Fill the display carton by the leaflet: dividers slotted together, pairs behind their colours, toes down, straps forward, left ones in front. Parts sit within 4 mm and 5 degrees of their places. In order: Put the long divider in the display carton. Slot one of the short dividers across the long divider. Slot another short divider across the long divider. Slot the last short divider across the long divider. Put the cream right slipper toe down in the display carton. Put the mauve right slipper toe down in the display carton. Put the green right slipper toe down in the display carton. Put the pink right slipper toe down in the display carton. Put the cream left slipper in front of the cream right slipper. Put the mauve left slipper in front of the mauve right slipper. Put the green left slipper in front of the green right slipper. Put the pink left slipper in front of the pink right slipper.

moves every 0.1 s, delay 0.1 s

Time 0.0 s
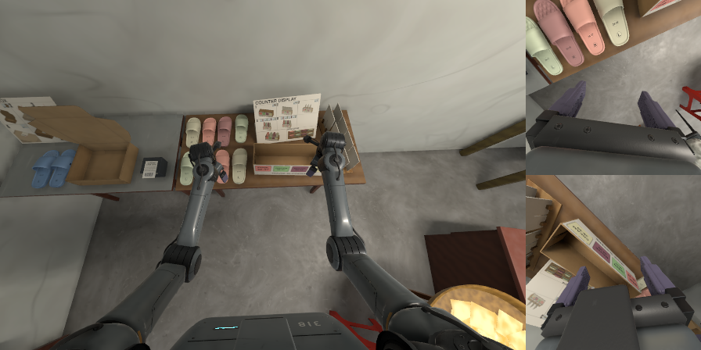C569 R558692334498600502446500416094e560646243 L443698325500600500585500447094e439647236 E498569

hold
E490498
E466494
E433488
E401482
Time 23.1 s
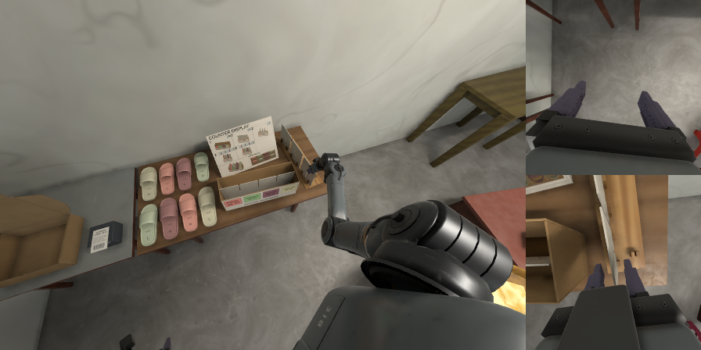C561 R571724384489594532592497540038e561653280 L412685199465593513591530529094e499648137 E451560

hold
hold
R500500500500500500462
hold
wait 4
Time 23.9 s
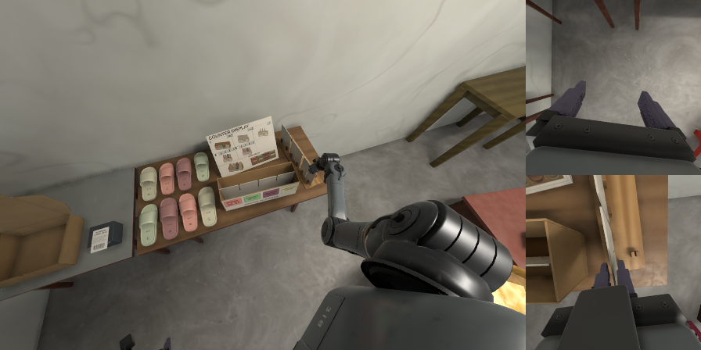C561 R571724384489594532592497540007e561653280 L412685199465593513591530529094e499648137 E451560

hold
hold
R500493500
R500482500
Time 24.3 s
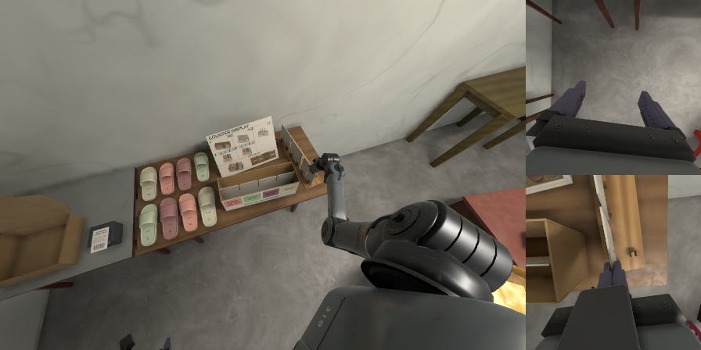C561 R571723384489594532592497540006e561653280 L412685199465593513591530529094e499648137 E451560

R500473500
R500467500
R500458500
R500448501
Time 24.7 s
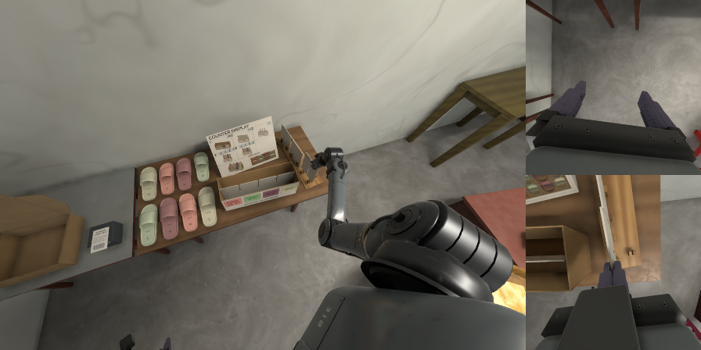C561 R571708384489594533592497540006e557654279 L412685199465593513591530529094e499648137 E451560

R499444501
R499443500
R500451500
R500465500
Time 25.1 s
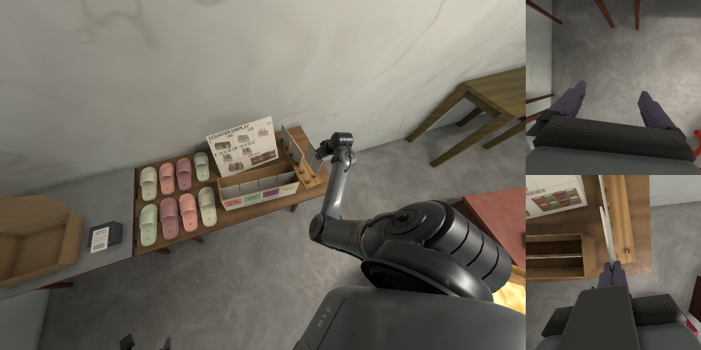C561 R571685384489594533592497540006e550652283 L412685199465593513591530529094e499648137 E451560

R500480500
R500492500
hold
hold
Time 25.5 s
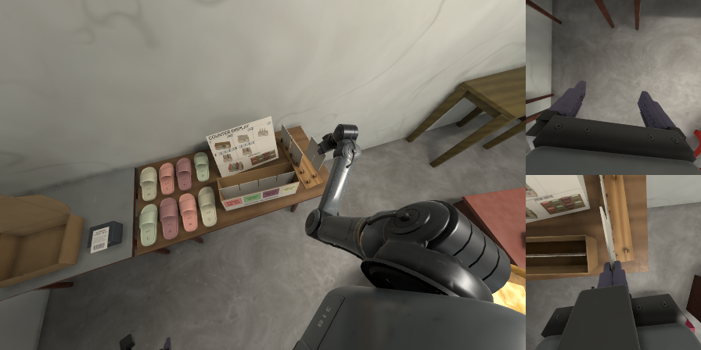C561 R571679384489594532592497540006e548651285 L412685199465593513591530529094e499648137 E451560

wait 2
B504498500
B515493500
B528488500
B534485500
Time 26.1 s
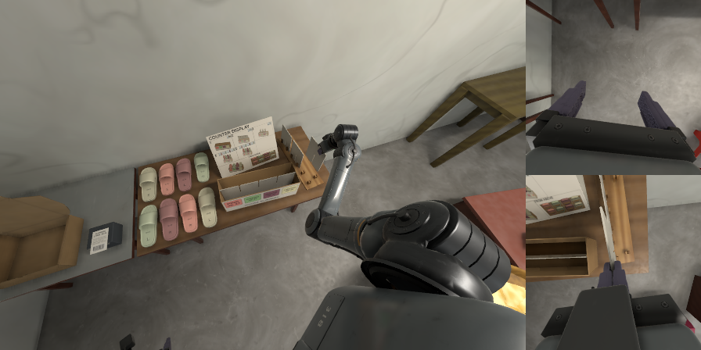C561 R571679384489594532592497540006e548651285 L412685199465593513591530529094e499648137 E451560

B529487500
B515493500
hold
hold
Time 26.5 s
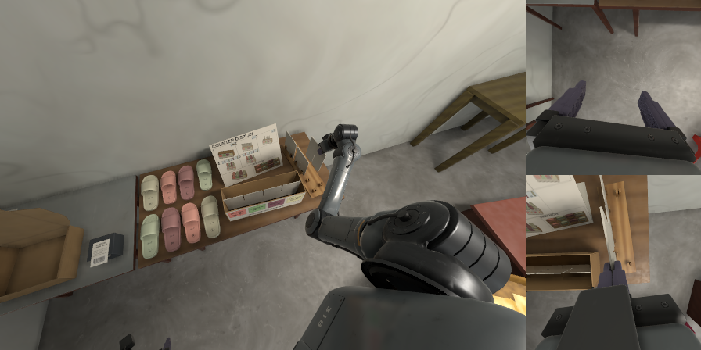C561 R571679384489594532592497540006e548651285 L412685199465593513591530529094e498648136 E451560

hold
hold
hold
R500500500
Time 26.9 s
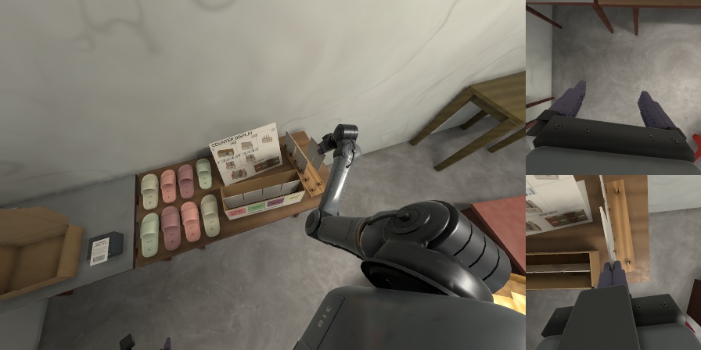C561 R571679384489594532592497540006e548651285 L412685199465593513591530529094e499648137 E451560

hold
hold
hold
R488498494
R474497487500501500500
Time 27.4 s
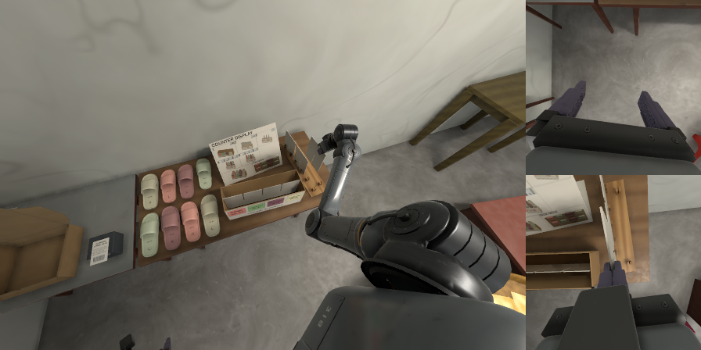C561 R569679384489594532592497540006e547651284 L412685199465593513591530529094e499648137 E451560

R459498479501502500500
R450498475501502501500
R445498473501502501500
R443499473501502501500
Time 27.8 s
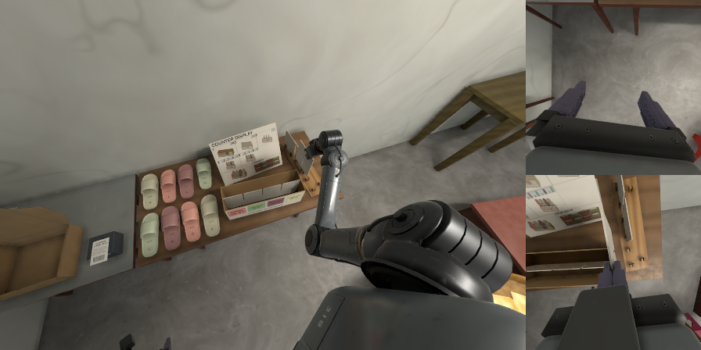C561 R548678373490593534593497537006e548654270 L412685199465593513591530529094e499648137 E451560

R444500473501502501500
R444501473501502502500
R443501473501503502500
R443502473501503502500
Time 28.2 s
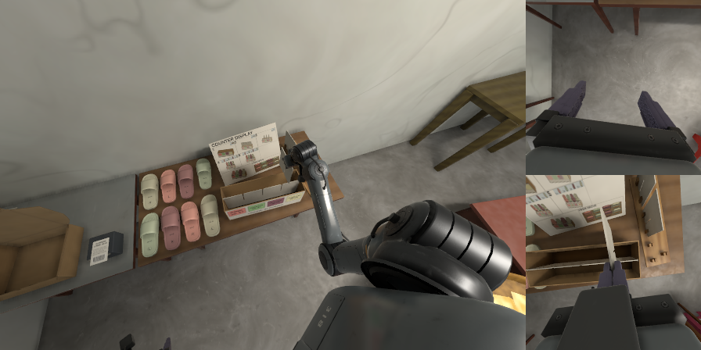C561 R523678361490593536594498533006e561656262 L412685199465593513591530529094e499648137 E451560

R443502474501502501500
R442502474501502501500
R443502473501502502500
R444503473501502502500
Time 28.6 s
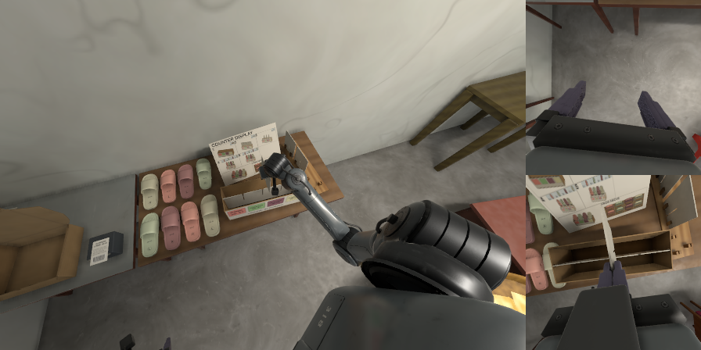C561 R498679348490592538596499529006e572654274 L412685199465593513591530529094e499648137 E451560

R445506474501502501500
R449508477500502500500
R461508483
R474507489500500501500
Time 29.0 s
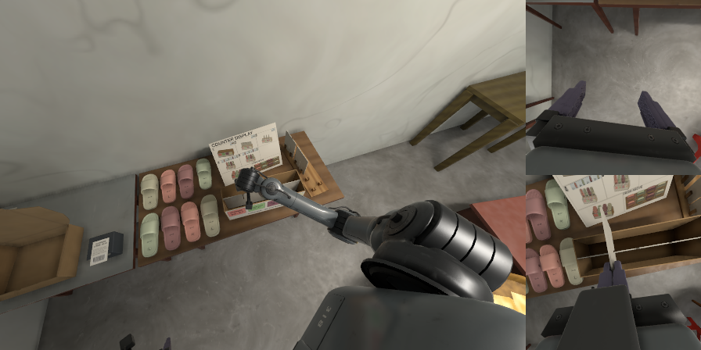C561 R477682338490592539596499527006e566651287 L412685199465593513591530529094e499648137 E451560

R488504496
R497501500
hold
hold
hold
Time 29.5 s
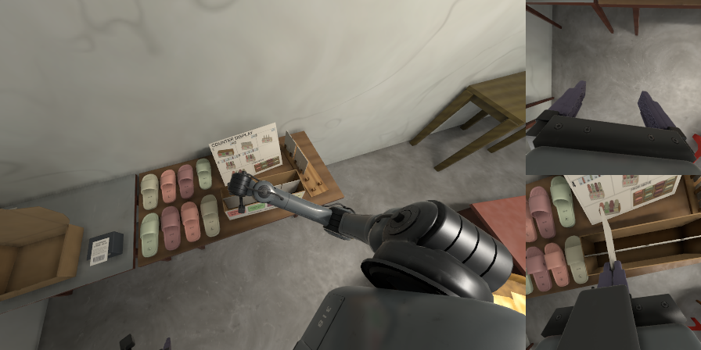C561 R473683336489591539596500527006e564651288 L412685199465593513591530529094e499648137 E451560

R500505501
R501509501
R501508500
R500506500
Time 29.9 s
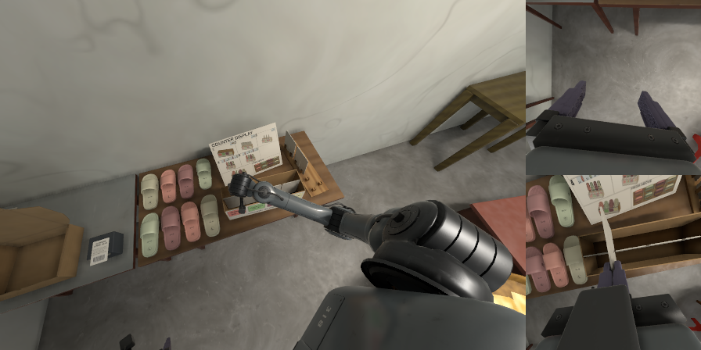C561 R474686337489591539596500527006e565651288 L412685199465593513591530529094e499648137 E451560

R500506500
R500506501499500500500
R499508502497500500500
R498512503497500499500
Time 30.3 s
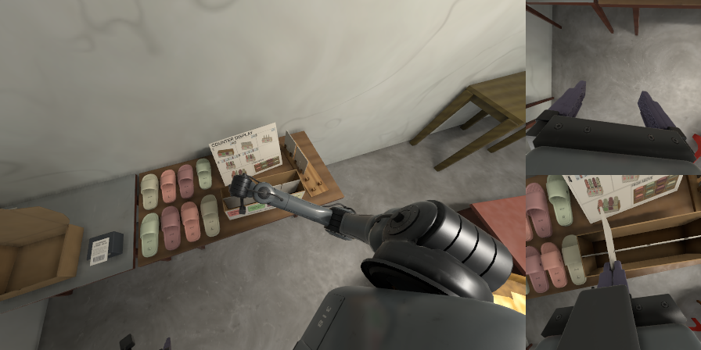C561 R473689337489592537596500527006e564651287 L412685199465593513591530529094e499648137 E451560

R499521504497500499500
R499529504497500499500
R499537502
R500540501
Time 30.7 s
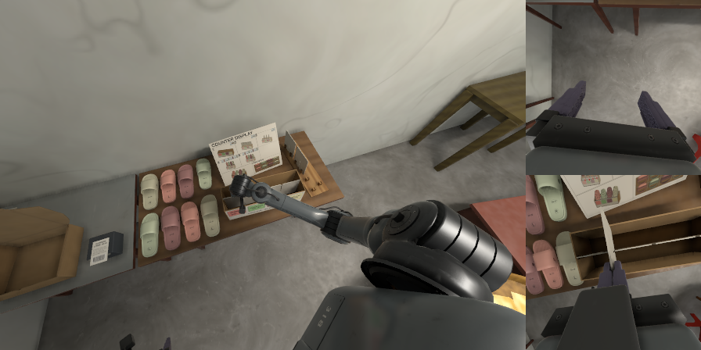C561 R473701338491594533596500527006e561652285 L412685199465593513591530529094e499648137 E451560

R501542500
R501542500e498498505
R500537500e496498505
R500529500e495499502
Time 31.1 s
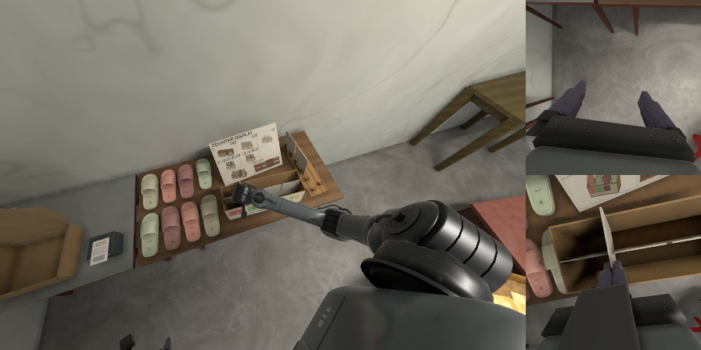C561 R473720339491594534596499527006e561651287 L412685199465593513591530529094e499648137 E451560

R499519499e496500501
R500511499
R500507500
R500507500
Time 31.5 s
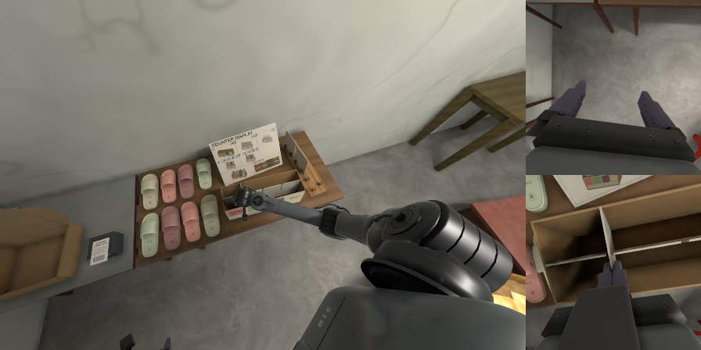C561 R473726339491594534596500527006e560651288 L412685199465593513591530529094e499648137 E451560

hold
hold
R501502500
hold
hold
R501502500500500500532
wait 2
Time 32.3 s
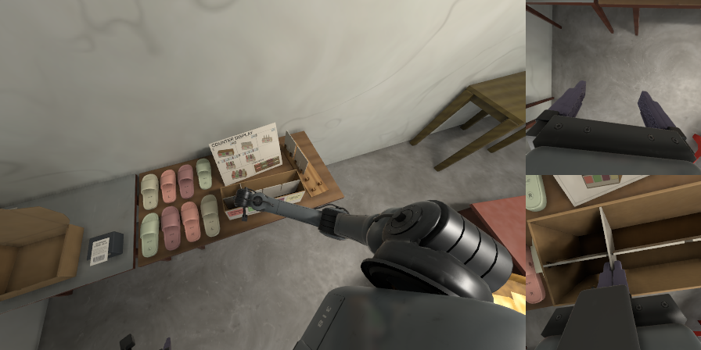C561 R473726338491594533596500527007e559651288 L412685199465593513591530529094e499648137 E451560

hold
hold
hold
R500493500
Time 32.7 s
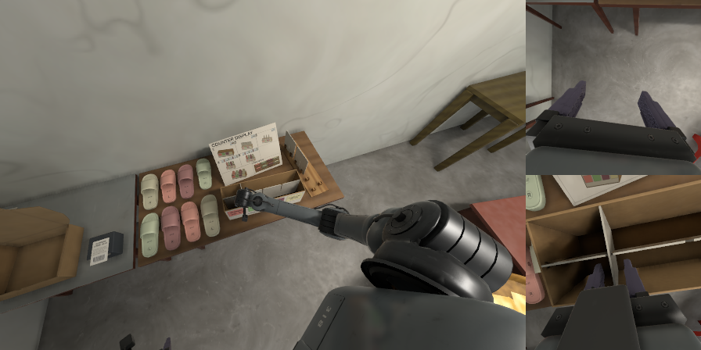C561 R473727338491594534596500527038e559651288 L412685199465593513591530529094e499648137 E451560

R500481500
R503469502
R508461506
R519462515500499500500
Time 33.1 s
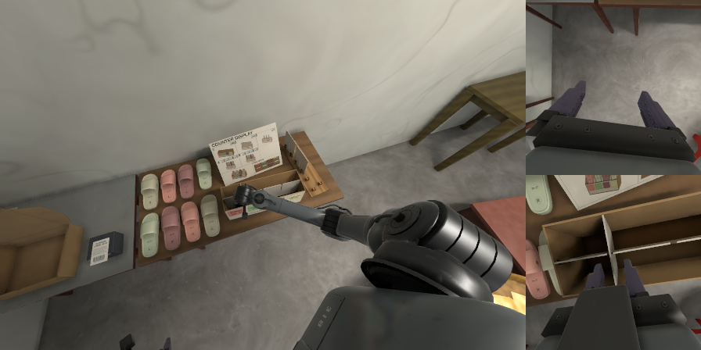C561 R474714340490594534596500527038e563651287 L412685199465593513591530529094e499648137 E451560

R533469525501498500500
R543477532501498500500
R547485535501498500500
R548491536502498500500
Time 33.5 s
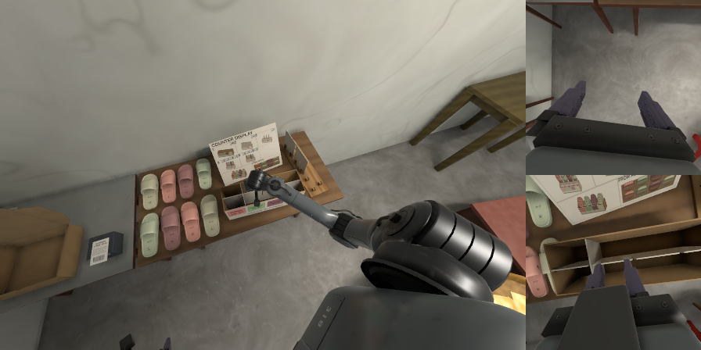C561 R491704352489593534595500530038e570653280 L412685199465593513591530529094e499648137 E451560

R549494537502498499500
R549494537502498500500e505501495
R549495537502498500500
R549497537501498500500
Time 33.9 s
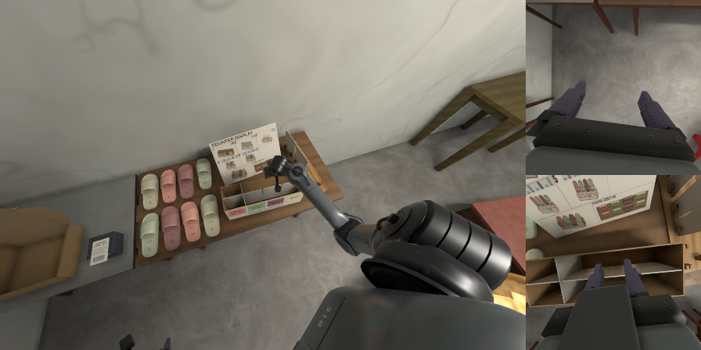C561 R513701369488592537594499533038e573653277 L412685199465593513591530529094e499648137 E451560

R548498536501498500500
R548498536502498500500
R550499537
R549501537501499500500
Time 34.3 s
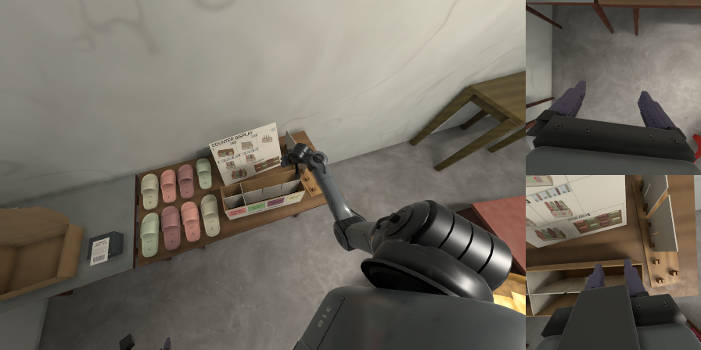C561 R535700385486592538593499536038e572652282 L412685199465593513591530529094e499648137 E451560

R549503537502498500500e516488527
R547508535502498499500
R545515532501498499500
R534519525501499500500
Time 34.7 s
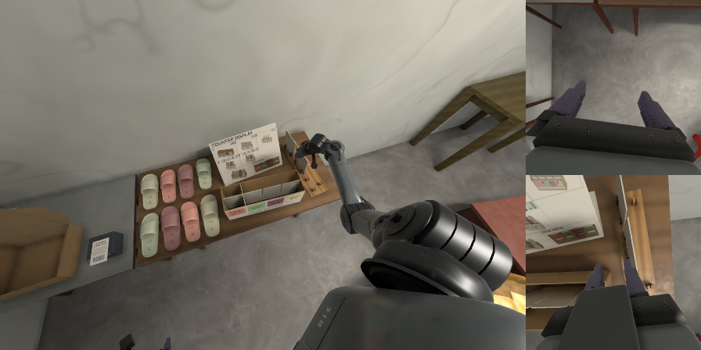C561 R555704400486591539592498539038e580646294 L412685199465593513591530529094e499648137 E451560

R522519516
R510515507
R503507502
hold
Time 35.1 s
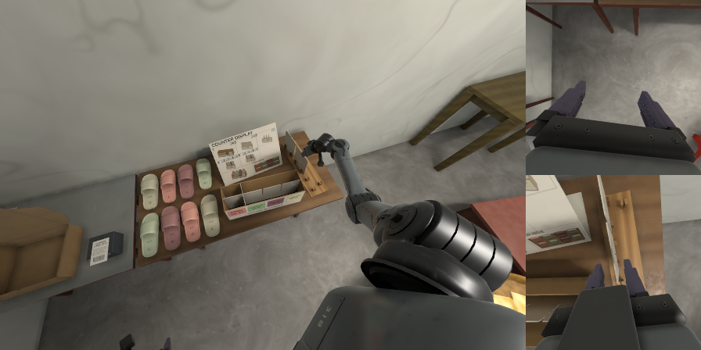C561 R562710405485591540592498539038e582643299 L412685199465593513591530529094e499648137 E451560

hold
hold
R500501500
R500506500
R501515500
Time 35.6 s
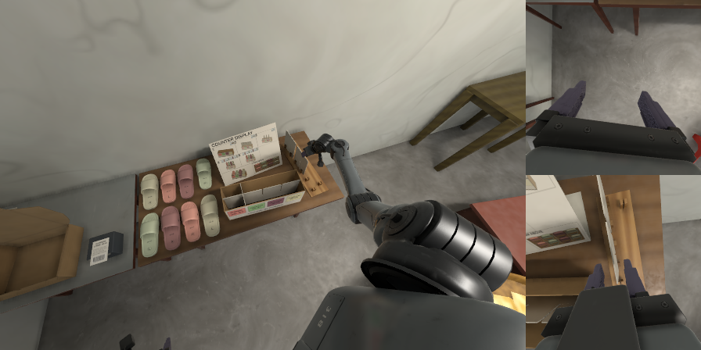C561 R562711405485591540592498539038e582643299 L412685199465593513591530529094e499648137 E451560

R501521500500499500500
R501522500
R500521500
R500519500
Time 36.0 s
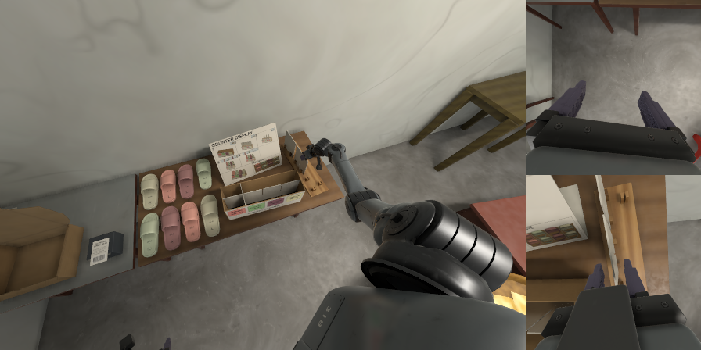C561 R562721405485591539592498540038e582642301 L412685199465593513591530529094e499648137 E451560

R500513500
R500505500
R500501500
hold
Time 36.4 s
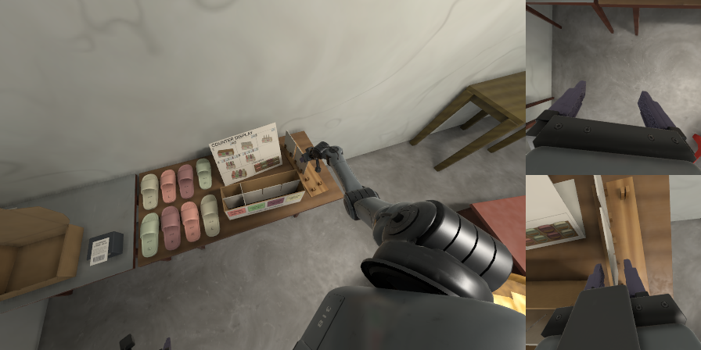C561 R562724405485591540592498540038e581642302 L412685199465593513591530529094e499648137 E451560

hold
hold
R500500500500500500462
hold
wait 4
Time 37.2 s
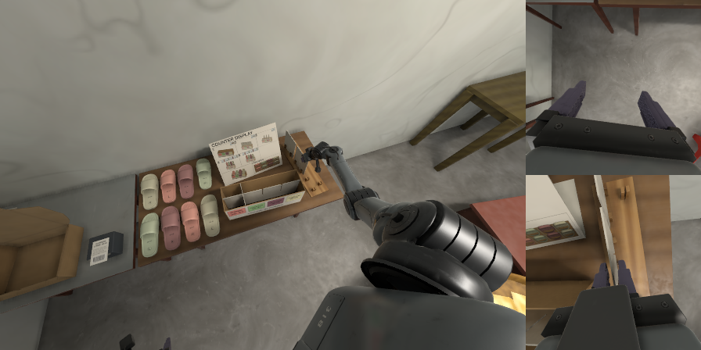C561 R562724405485591540592498540007e581642302 L412685199465593513591530529094e499648137 E451560

hold
hold
R500493500
R500482500
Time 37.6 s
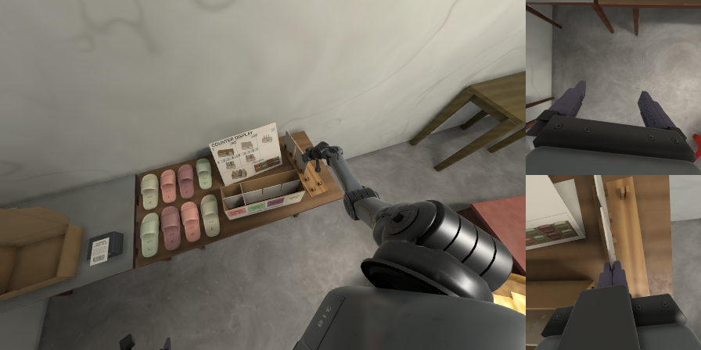C561 R562723405485591540592498540006e581642301 L412685199465593513591530529094e499648137 E451560

R499472498
R498465496
R495458490
R490452482
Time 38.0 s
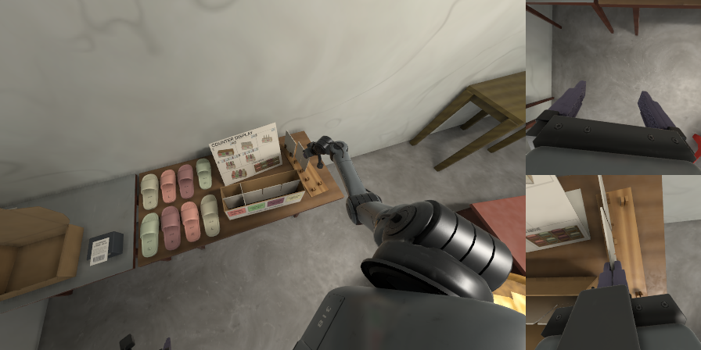C561 R561708402485591540592498540006e583645296 L412685199465593513591530529094e499648137 E451560

R484449476
R478449472
R472455469e451513486
R466463466500501500500e434511483
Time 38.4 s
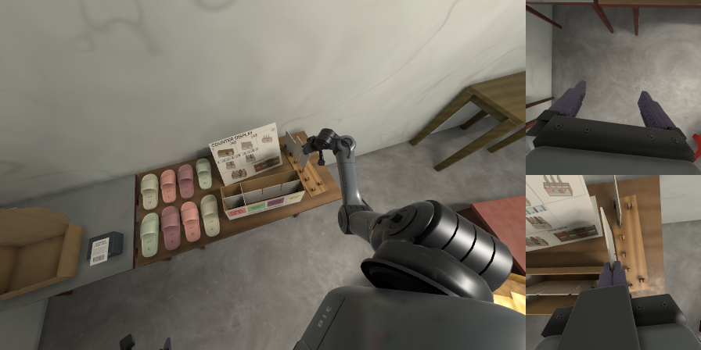C561 R552686390485590540592497540006e570650288 L412685199465593513591530529094e499648137 E451560

R460474462500502500500e433509471
R456484459500503501500e456509461
R454492458501504501500
R454497459502504501500
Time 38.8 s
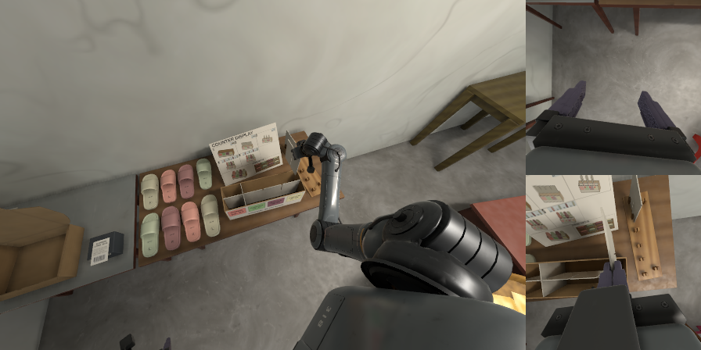C561 R534678373487590542594497535006e553654273 L412685199465593513591530529094e499648137 E451560

R453501460502504502500
R451504460501504503500
R452508460501503503500
R454511461501502502500
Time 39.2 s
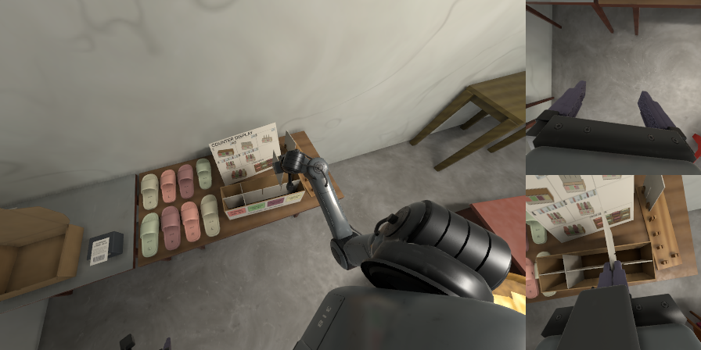C561 R513679355488588545596499529006e574654269 L412685199465593513591530529094e499648137 E451560

R462512467501502502500
R472511476
R484508486500501501500
R493504494
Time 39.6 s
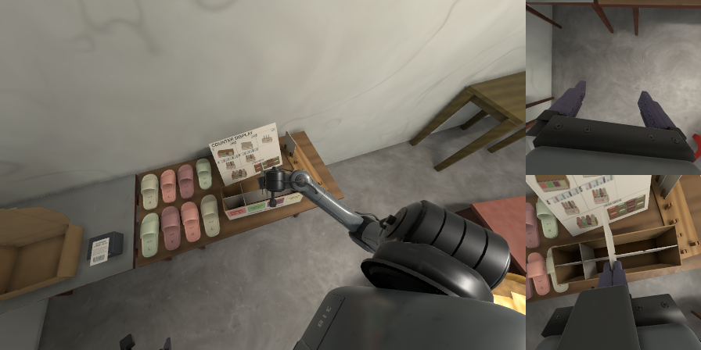C561 R501683344487587547596500526006e585650280 L412685199465593513591530529094e499648137 E451560

hold
hold
hold
hold
R500505501
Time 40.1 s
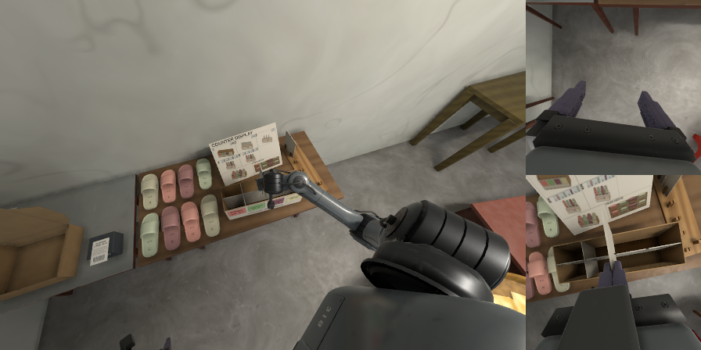C561 R500683344487588547597500526006e585650281 L412685199465593513591530529094e499648137 E451560

R499509500
R500508500
R500506500
R500506500499500500500
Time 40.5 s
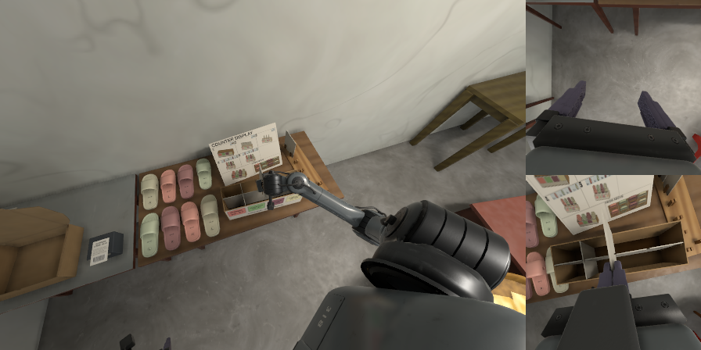C561 R500687344487587547597500526006e588648284 L412685199465593513591530529094e499648137 E451560

R500506500498500500500
R499508502498500500500
R499513503497500499500
R499521505497500499500
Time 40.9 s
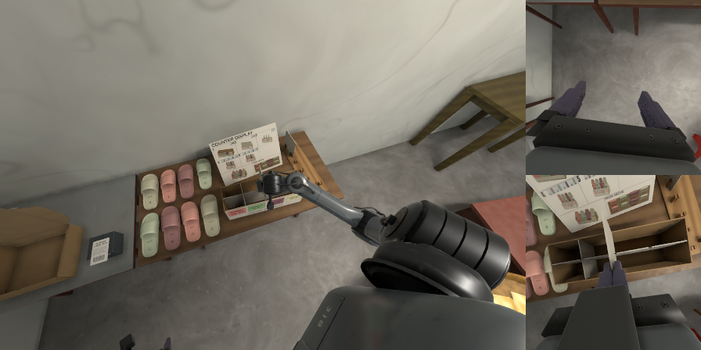C561 R500691344488589544597500526006e586649283 L412685199465593513591530529094e499648137 E451560

R498529504497500499500e501495515
R500536503498500500500e507489524
R500540501e509487526
R501542499e506488522
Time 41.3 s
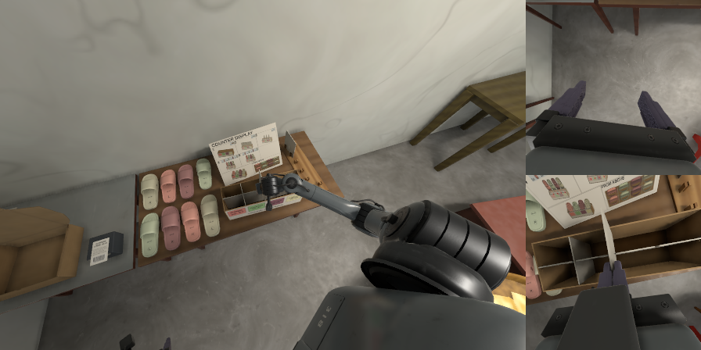C561 R500706346489591541597500526006e588645292 L412685199465593513591530529094e498648137 E451560

R500542499e500491517
R500537500e496495512
R500530500
R501519499
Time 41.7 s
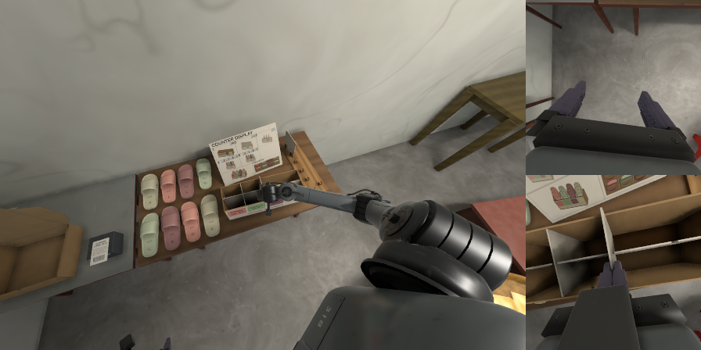C561 R500722346488590541597501526006e587642298 L412685199465593513591530529094e499648137 E451560

R500511499
R500507500
R500506500
hold
